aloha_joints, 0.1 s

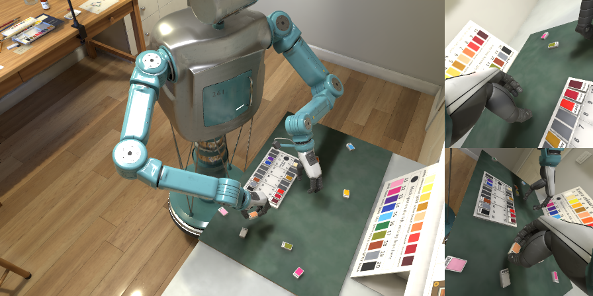R joints 77 42 -88 91 98 -50 -43, 494 -127 70, 1 -2 -100, 14 99 -2, 27, tips 15 27 124, 21 69 125, 4 69 125. L joints 52 27 -64 110 19 -89 66, 497 95 75, -1 0 -100, -100 -1 1, 44, tips 15 -17 125, 21 -76 126, 4 -76 125. Torso joints 295. Base. Camera 964 -546 1102, -56 35 -75, 53 85 1
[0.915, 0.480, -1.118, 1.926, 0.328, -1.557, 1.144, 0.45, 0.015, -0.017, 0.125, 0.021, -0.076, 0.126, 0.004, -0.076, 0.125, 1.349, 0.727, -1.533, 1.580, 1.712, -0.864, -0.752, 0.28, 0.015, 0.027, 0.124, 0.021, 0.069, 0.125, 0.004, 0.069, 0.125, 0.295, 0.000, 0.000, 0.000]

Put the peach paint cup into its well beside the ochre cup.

[0.956, 0.634, -1.112, 1.890, 0.503, -1.290, 0.904, 0.45, 0.015, -0.017, 0.125, 0.021, -0.076, 0.125, 0.004, -0.076, 0.125, 1.341, 0.678, -1.575, 1.759, 1.302, -0.762, -0.102, 0.13, 0.016, 0.035, 0.122, 0.021, 0.064, 0.124, 0.004, 0.065, 0.124, 0.295, 0.000, 0.000, 0.000]
